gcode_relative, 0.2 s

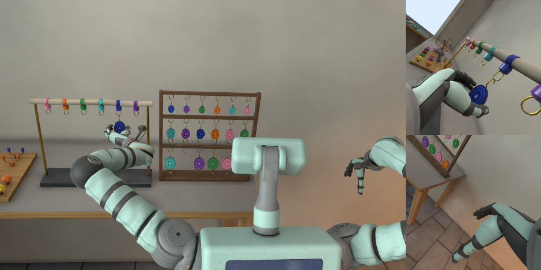R 386 -358 1024, 0 0 -100, 100 0 0, 81, tips 13 -10 103, 18 89 104, 3 90 105. L 716 429 1044, 100 -1 0, -1 -100 0, 50, tips 13 -8 104, 18 -70 105, 4 -71 105. Base. Camera -585 250 1707, 88 -9 -47, -8 -100 6

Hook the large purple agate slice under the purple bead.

T2 G91 G1 X-2.4 Y-0.1 Z-0.7 A0.0 B0.0 C0.0 S50.1
